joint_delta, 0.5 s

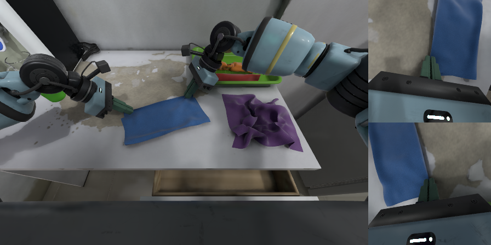R joints 125 21 -91 75 -66 70 -58, 589 -15 139, -15 48 -86, 96 29 0, 2. L joints 106 61 -70 116 -87 63 -22, 515 191 139, 17 -53 -83, -95 -30 0, 2. Torso joints 239. Base. Head 0 57. Camera 233 0 496, 54 0 -84, 0 -100 0

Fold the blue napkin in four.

R507508507514507508510502 L514497503508499520517502 E499499
